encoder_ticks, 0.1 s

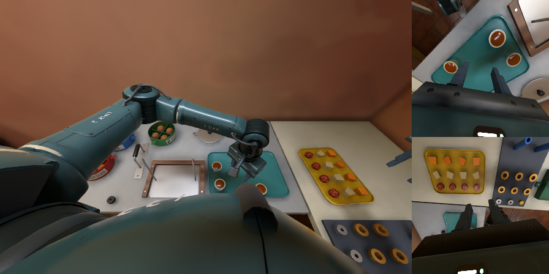R joints 72 79 -63 103 -91 99 80, 406 -432 236, 0 0 -100, -84 -55 0, 37. L joints 78 10 -97 100 -103 84 56, 362 -36 101, 0 1 -100, 59 81 1, 51. Torso joints 487. Base. Head 16 49. Camera 105 21 562, 63 18 -75, 27 -96 0
2865,2948,1326,3222,1009,3175,2960,37,2937,2157,948,3185,875,3005,2684,51,487,0,0,2048,2225,2603

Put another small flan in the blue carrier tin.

2865,2949,1326,3222,1009,3174,2959,37,2910,2046,938,3086,857,2994,2700,51,487,0,0,2048,2224,2603
